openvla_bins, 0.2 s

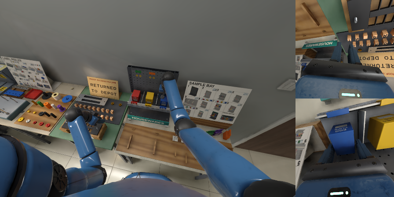R 132 -12 886, 3 52 85, -98 -16 13, 68. L -325 151 786, 26 31 92, -80 -46 38, 24. Base. Camera 925, 0 -62 -78

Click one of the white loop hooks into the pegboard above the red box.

128 122 120 128 128 128 185 128 128 128 128 128 128 65 128 128 128
